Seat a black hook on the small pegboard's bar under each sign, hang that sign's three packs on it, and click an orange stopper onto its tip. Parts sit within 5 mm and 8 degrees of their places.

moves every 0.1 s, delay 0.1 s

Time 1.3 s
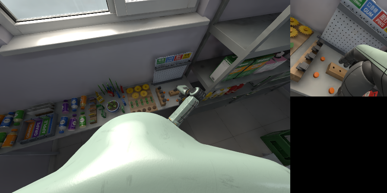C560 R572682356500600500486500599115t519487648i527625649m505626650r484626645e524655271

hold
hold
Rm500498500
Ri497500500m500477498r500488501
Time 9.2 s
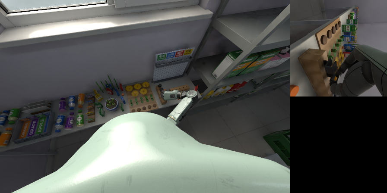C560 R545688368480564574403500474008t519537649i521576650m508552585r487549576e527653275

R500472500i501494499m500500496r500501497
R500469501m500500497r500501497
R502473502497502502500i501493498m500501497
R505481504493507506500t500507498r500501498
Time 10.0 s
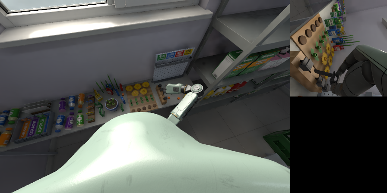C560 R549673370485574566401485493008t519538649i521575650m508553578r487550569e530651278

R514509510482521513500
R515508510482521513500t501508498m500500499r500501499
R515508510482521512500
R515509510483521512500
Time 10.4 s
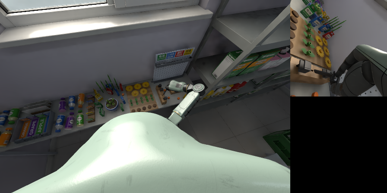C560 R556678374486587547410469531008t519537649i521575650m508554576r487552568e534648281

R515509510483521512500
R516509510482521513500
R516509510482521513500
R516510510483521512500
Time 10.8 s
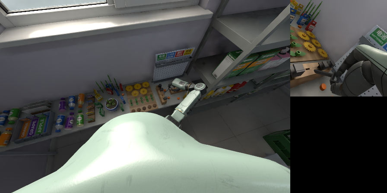C560 R562682378480594527432466565008t520538649i521575650m508554576r487552568e538645285

R516510510483521512500
R517510510482522512500
R516510509482521512500
R516510509483520512500
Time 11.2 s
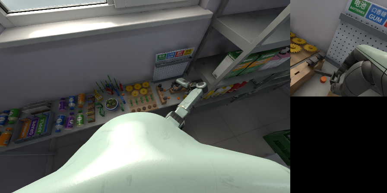C560 R569687381466594510464478590008t520538649i521575650m508554576r487552568e543640290

R515511508485518510500
R512512506488515507500
R507513504492510505500
R503514502496505503500
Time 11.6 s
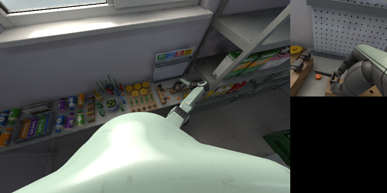C560 R574691384453588500489495599008t520538649i521575650m508554576r487552568e548634295

R502512501
R501509500500501499500
R500505500
hold
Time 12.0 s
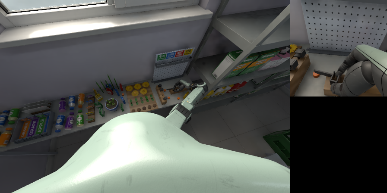C560 R576697385450586498497500600008t520538649i521575650m508554576r487552568e550631296

hold
hold
Rt501506499i500495499
Rt500502500i500498500
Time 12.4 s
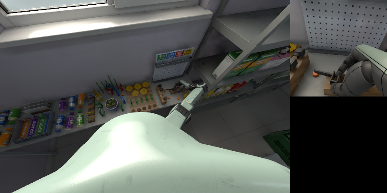C560 R576697385450587498497500600008t520538649i521575650m508554576r487552568e550632296

Rt500499500i500501500
hold
Rt500499500i500501500
Rt500499500i500501500
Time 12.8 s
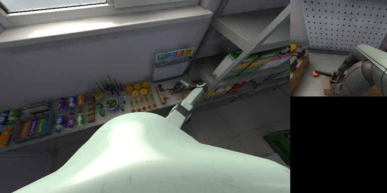C560 R576697385450587498497500600010t519536649i521577650m508554576r487552568e550632296

Rt500497500i500503500
Rt500493500i499506500m500499503r500498503
Rt500493500i499506500m500498508r500497507
Rm500498509r500497508
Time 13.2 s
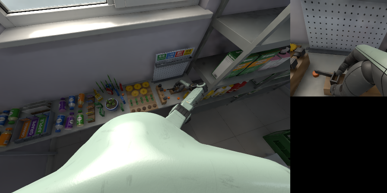C560 R575697385450587498497500600015t519533649i521580650m508554576r487552568e550632296

Rm500500508r500499507
Rm500501506r500499505
Rm500500503r500500503
R501497500m500500502r500500502
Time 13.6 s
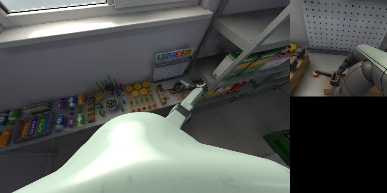C560 R575697385450587498497500600021t519528649i520584650m508552587r487549578e550632296

R502493500
R502487500501499499500m500500501
R501483499503496498500
R496482497506492495500
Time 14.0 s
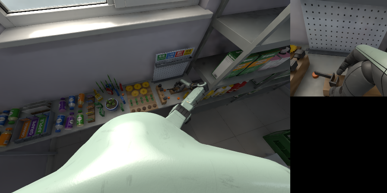C560 R576694385451587499497500600021t519528649i520584650m508552589r487549580e550632296

R491484497510488493500
R486487496514484490500
R483489495517481488500
R481491494517479488500
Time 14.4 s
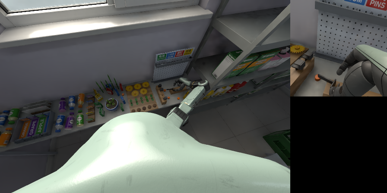C560 R573687384461592504478486597021t519528649i520584650m508552589r487549580e546636293

R481491494517479488500
R481491494518479488500
R481492494518479488500
R482492494517479487500
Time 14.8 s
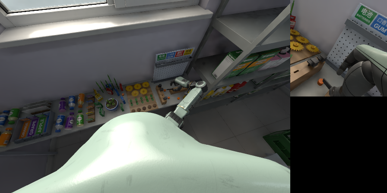C560 R566683382476595520446470578021t519528649i520584650m508552589r487549580e540642288

R483492493517479487500
R483493493517479488500
R483493494517480488500
R483495494517480488500
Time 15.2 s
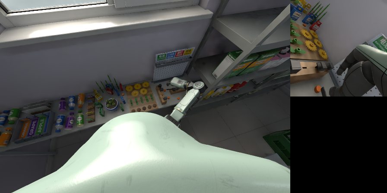C560 R558679380486591539418467548021t519528649i520584650m508552589r487549580e536646285

R483497494517479488500
R483500494517479487500
R483503494517479487500
R484505494517480488500
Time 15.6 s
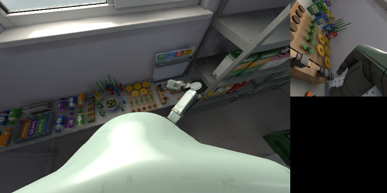C560 R551677378488580558403477511021t519528649i520584650m508552589r487549580e532649282

R485507494516480488500
R488506496513484490500
R491505497509489493500
R496503498505494497500
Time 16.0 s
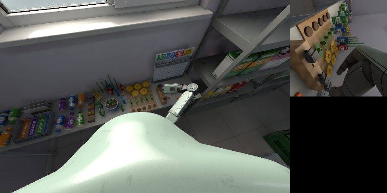C560 R544679376483567572402496480021t519528649i520584650m508552589r487549580e529651280

hold
R500499500
hold
R500500501
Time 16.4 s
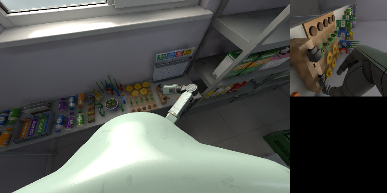C560 R543680376480564574403500475021t519528649i520584650m508552589r487549580e528651280

R499504503
R499509505500499500500
R499513506
R498515507500499500500
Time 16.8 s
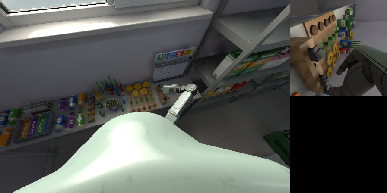C560 R543682377480564574403500474021t519528649i520584650m508552589r487549580e528651281

R498514506
R498512505
R499509504
R499505503
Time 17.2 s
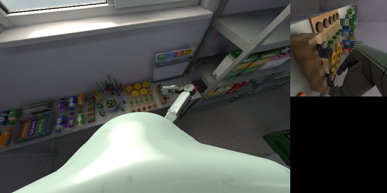C560 R542688380479564574404499473021t519528649i520584650m508552589r487549580e529650282

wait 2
R500500500
hold
Rt500503500i500498500
Rt500506500i500495500
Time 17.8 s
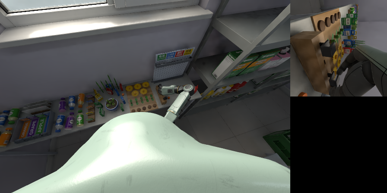C560 R542689381479564574404500473021t519528649i520584650m508552589r487549580e529650283

Rt500506500
Rt500505500i500495500
Rt500505500i501495500
Rt500501500i500499500
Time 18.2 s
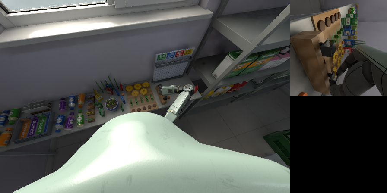C560 R542689381479564574404500473012t519534649i520579650m508552589r487549580e529650283

Rt501505499i501495499m500500499r500500499
Rt501508498i501492498m500500496r500500496
hold
R500496500i501493498m500500496r500500496
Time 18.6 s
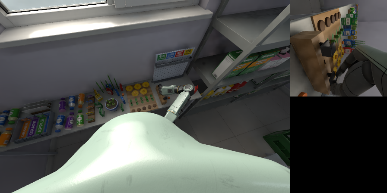C560 R542689381479564574404500473008t520537649i521576650m508552588r487549578e529650283

R500490500t500507498m500500496r500500497
R500481500m500500496r500500497
R500473500m500500496r500500497
R500468500499500500500t501507498m500500496r500501497
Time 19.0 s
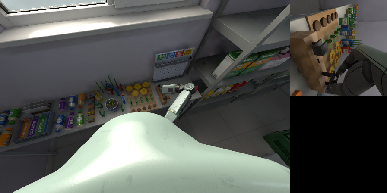C560 R542683381479564574404500473007t519538648i521576650m508552582r487549573e529649283

R500469500498501501500
R500479500492506503500m500500497r500501497
R500491500485512506500
R500500501481516509500m500501498r500501498
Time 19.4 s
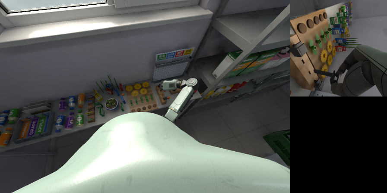C560 R542673380482570569402495480007t519538648i521576650m509552578r487550570e530649285

R501505502478518510500
R502508501476519510500m500502499r499502499
R502508501476519510500
R502508501477519509500
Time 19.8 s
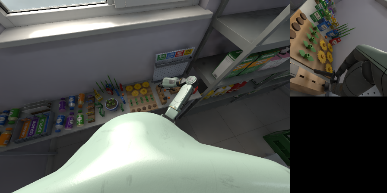C560 R543676380486588545403479512008t520538648i521576650m509554576r486552568e531647287

R502508502476519509500
R502509502476519510500
R503509502477519510500
R504510501477519510500
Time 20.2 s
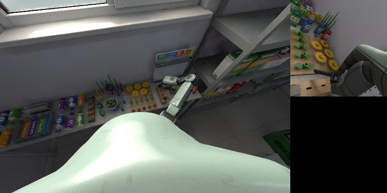C560 R544680379481597515416476548008t520538648i521576650m509554576r486552568e532644291

R504510501476519509500
R504510501476519509500
R503510501477519509500
R503511501481516507500
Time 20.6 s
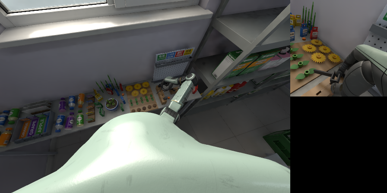C560 R545685379467593487437488577008t520538648i521576650m509554576r486552568e536640296

R503512500486512505500
R502514499491508504500
R501514500495504502500
R500512500
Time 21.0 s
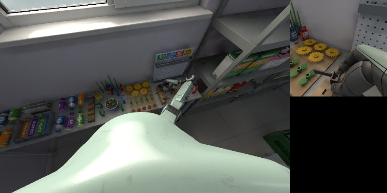C560 R545689378457587476450499587008t520538648i521576650m509554576r486552568e538637299

R500509500
hold
hold
hold
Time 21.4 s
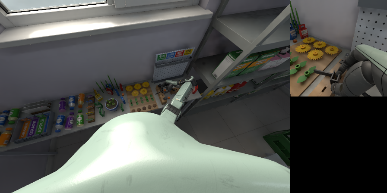C560 R545693378456586475451500587008t520538648i521576650m509554576r486552568e539636299

hold
Rt500503499i500497499
Rt500501500i500499500
Rt500499500i500501500
hold
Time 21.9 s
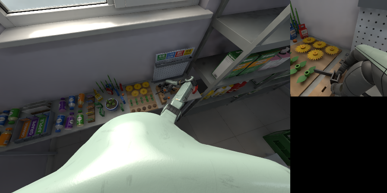C560 R545693378456586475451500587009t519538648i521576650m509554576r486552568e539636299

Rt500499500i500501500
Rt500499500i500501500
Rt500495500i499505500m500500501r500500501
Rt500493500i499508500m500499506r500498505
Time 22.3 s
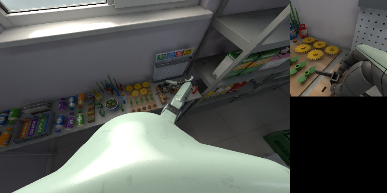C560 R545693378456586475451500587011t519536648i521578650m509554576r486552568e539636299

Ri499506500m499499507r500499506
Rt500496500i499502500m499500507r500499506
Rm500501505r501499506
Ri500499500m500500503r501498505
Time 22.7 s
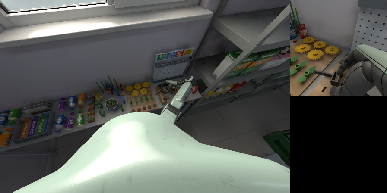C560 R545693378456586475451500587021t519529648i520585650m508553583r486551574e539636299

R500498500m500500503r501498504
R501495501r500499502
R502490502501499499500m500500502
R503484502503498499500m500500502
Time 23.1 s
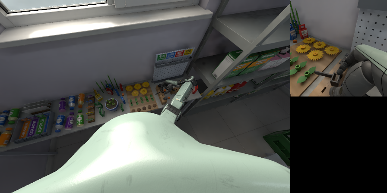C560 R545692378456586475451500587021t519529648i520584650m508553587r487548579e539636299

R501483503508494497500
R499485503513490495500m500499502
R496489503518486493500
R494493503522483491500
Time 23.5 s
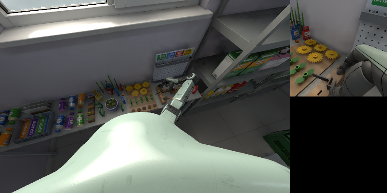C560 R546686380463591482443493582021t519528648i520584650m508553588r487548579e538637299

R493496503523481490500
R493497503523481490500
R494497502523481490500
R495497502524481490500
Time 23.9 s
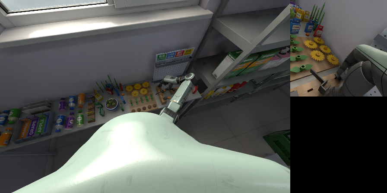C560 R545684382477597504424480562021t519528648i520584650m508552589r487548579e534642295

R495498502524481491500
R495498503523481491500
R495498503523481490500
R496498503524481490500
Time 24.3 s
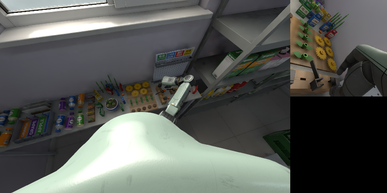C560 R543682385487592538406477524021t519528648i520584650m508552589r487548579e531645291

R496499502524481490500
R496500502523481490500
R497499503521483491500
R498499503516487493500
